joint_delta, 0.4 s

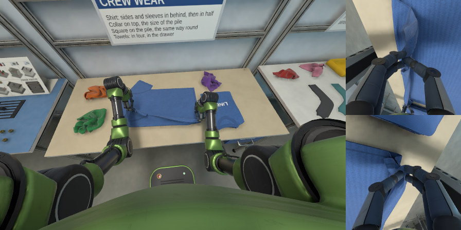R joints 6 7 102 14 -92 159, 485 -242 866, -34 0 -94, -89 -34 32, 0, tips 0 -7 146, 12 9 147, -12 8 147. L joints 5 23 94 12 -98 165, 572 247 946, -34 -1 -94, 91 -26 -33, 0, tips 0 8 144, 12 -2 147, -12 0 145. Torso joints 650. Base. Head -6 60. Camera 100 -7 1639, 49 -5 -87, -10 -100 0

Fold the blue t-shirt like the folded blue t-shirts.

R505456552502490497500t500536475i500473485m500471483 L503457566501476502500t500469480i500527483m500522486 B525501499 E499500
